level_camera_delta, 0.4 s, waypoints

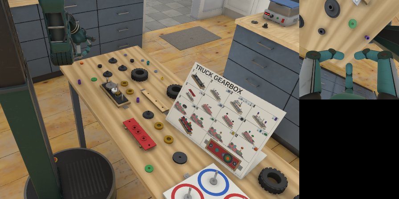R -338 713 1234, 0 100 0, -75 0 -67, 29, tips 0 -23 136, 20 12 136, -19 11 136. Base. Camera 836, 3 63 78, 100 -5 0

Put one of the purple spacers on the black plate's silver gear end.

R499575417500542500499t500500500i499499500m500500500 B500500500
